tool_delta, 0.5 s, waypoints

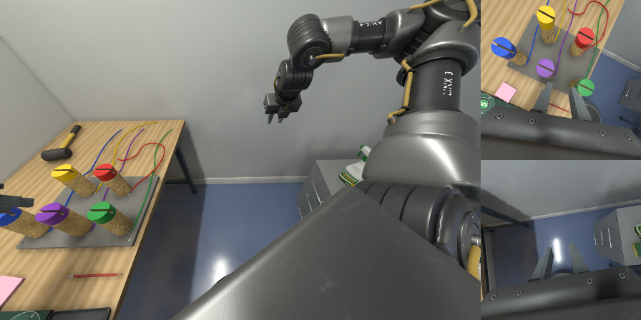R 132 352 528, -4 91 40, 99 0 10, 31. L -515 339 169, -11 91 39, 97 0 26, 33. Base. Camera 1428, 0 74 67, 100 0 0

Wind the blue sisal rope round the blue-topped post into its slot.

R501499501500500500500 L501499501500500500500 B635500500
